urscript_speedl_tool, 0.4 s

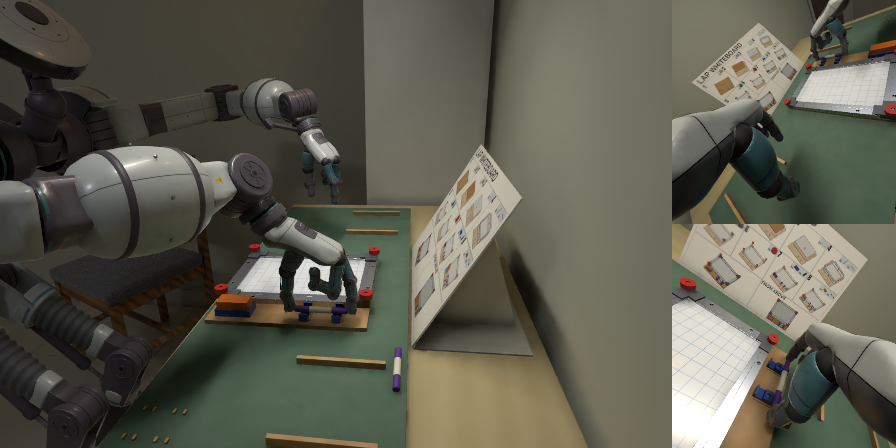R -46 407 708, 0 100 0, 99 0 -15, 62, tips 21 4 153, 22 115 155, 9 56 79. L -49 336 1154, -1 100 0, -66 0 75, 49, tips 21 -11 153, 22 -106 155, 9 -54 92. Base. Camera 1242, -1 34 94, 100 4 0

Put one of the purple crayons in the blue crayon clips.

speedl(in_tool([-0.001, 0.000, 0.013, -0.02, 0.00, -0.01]), a=5) # right
rq_move(155) # right
set_thumb([0.000, 0.000, 0.000]) # right
set_index([0.000, 0.000, 0.000]) # right
set_middle([0.000, 0.000, 0.000]) # right
speedl(in_tool([0.000, 0.000, 0.000, 0.00, 0.00, 0.00]), a=5) # left
rq_move(150) # left
set_thumb([0.000, 0.000, 0.000]) # left
set_index([0.000, 0.000, 0.000]) # left
set_middle([0.000, 0.000, 0.000]) # left
set_base([0.000, 0.000, 0.000])
